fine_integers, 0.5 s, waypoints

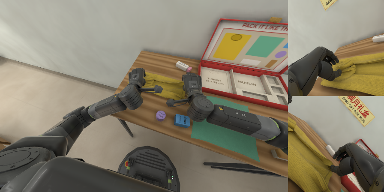R 542 -101 45, 64 -5 -77, 76 19 62, 21, tips 15 29 124, 21 65 125, 4 65 125, -13 65 122, -27 67 109. L 516 126 58, 57 -6 -82, -80 -30 -53, 23, tips 15 -28 124, 21 -66 125, 4 -66 125, -12 -67 122, -28 -69 109. Base. Camera 147 19 456, 53 16 -83, 24 -97 -4
54208,-10110,4505,16252,19376,5343,2092,1530,2911,12445,2106,6505,12512,378,6501,12480,-1268,6500,12155,-2714,6714,10890,51640,12629,5765,-21925,16420,-7360,2295,1483,-2780,12411,2095,-6556,12550,410,-6594,12548,-1224,-6652,12166,-2751,-6859,10883,0,0,0

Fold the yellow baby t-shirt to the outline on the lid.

50342,-14312,8579,12390,24604,3034,2127,1529,2922,12445,2099,6554,12520,384,6584,12544,-1267,6504,12142,-2757,6649,10884,52277,12024,9780,-17800,22509,-4480,2287,1506,-2744,12407,2095,-6617,12555,411,-6495,12548,-1223,-6553,12166,-2751,-6760,10883,-2,-6,1
